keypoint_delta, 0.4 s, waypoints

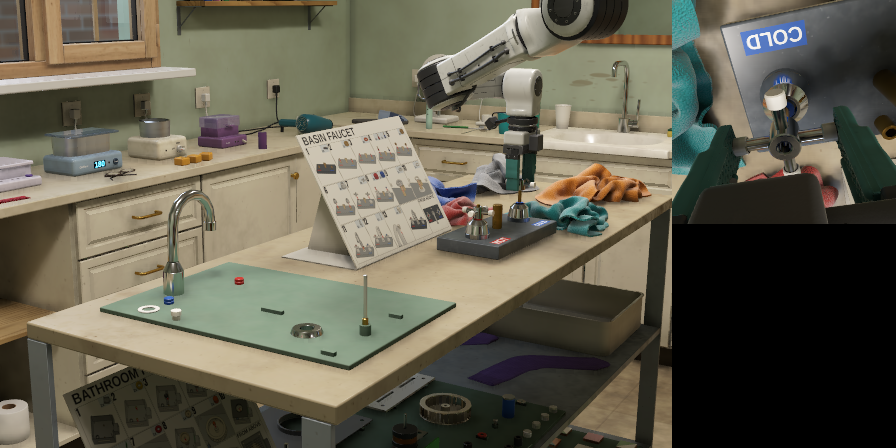R 426 405 2174, 1 100 0, -59 1 -81, 71. Base. Camera 529, 0 23 97, 100 0 0

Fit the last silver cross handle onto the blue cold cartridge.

R500507500496499495503499505 B500500500
